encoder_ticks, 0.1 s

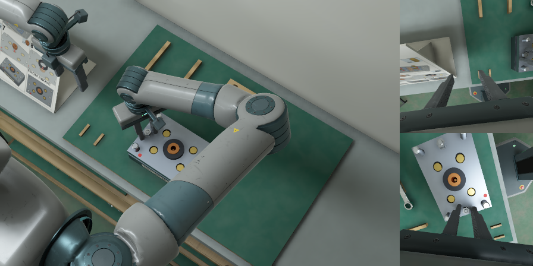R joints 81 12 -112 108 73 -71 -141, 464 17 83, 0 -1 -100, -88 47 0, 28. L joints 80 52 -98 130 -105 83 -100, 447 236 174, 0 0 -100, 0 -100 0, 68. Torso joints 829. Base. Camera -10 -527 1658, 32 25 -92, 57 -82 -3
2965,2184,776,3278,2877,1238,443,28,2954,2636,937,3532,850,2989,912,68,829,0,0,2048

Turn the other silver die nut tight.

2965,2183,776,3277,2878,1238,442,8,2954,2637,937,3532,850,2988,912,68,829,0,0,2048
